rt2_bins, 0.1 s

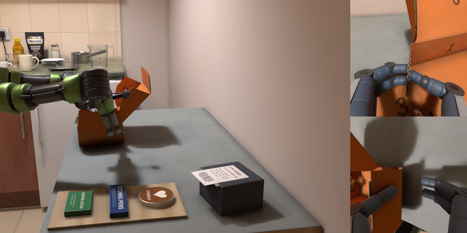R 510 -183 91, 22 44 -87, 17 -90 -41, 42, tips 0 -28 136, 12 30 138, -12 31 138. L 494 142 40, 82 -26 -50, -32 -95 -4, 0, tips 0 7 128, 12 -8 130, -12 -7 130. Base. Camera 523 -1341 444, 15 95 -27, 99 -16 0

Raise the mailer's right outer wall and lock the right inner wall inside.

0 127 143 126 129 128 128 175 128 128 127 128 128 127 128 128 128 128 128 128 128 128 128 255 128 128 128 128 128 128 128 128 128 128 128 128
